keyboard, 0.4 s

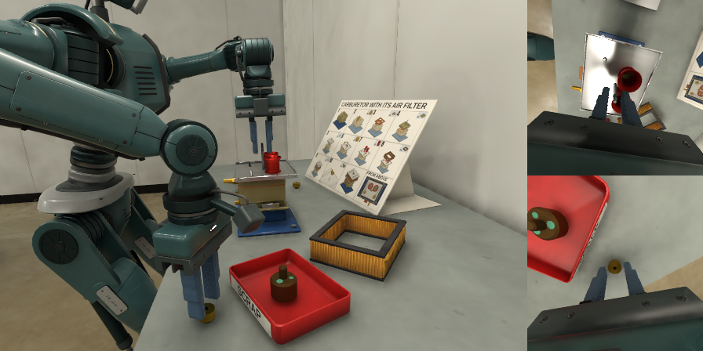R -94 261 359, 0 100 1, -32 1 -95, 31. L -9 118 713, 0 100 -1, 100 0 8, 21. Base. Camera 295, -1 25 97, 100 5 0

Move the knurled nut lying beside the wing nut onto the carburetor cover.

R> f12 x16 L> r7
